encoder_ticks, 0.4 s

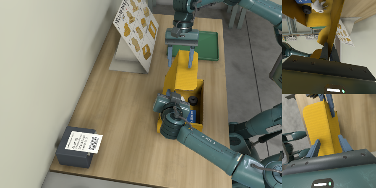R joints 112 5 -92 61 -58 86 -33, 503 67 249, -4 33 -94, 100 1 -4, 60. L joints 83 58 -82 87 -27 59 87, 521 159 185, 9 -94 -32, 96 0 27, 8. Torso joints 290. Base. Camera 504 871 909, 12 -69 -72, -99 -17 0
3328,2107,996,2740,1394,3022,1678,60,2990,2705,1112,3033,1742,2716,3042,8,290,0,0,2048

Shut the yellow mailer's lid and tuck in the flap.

3332,2152,932,2983,1290,2825,1813,52,2924,2781,1146,3166,1719,2591,2894,6,290,0,0,2048
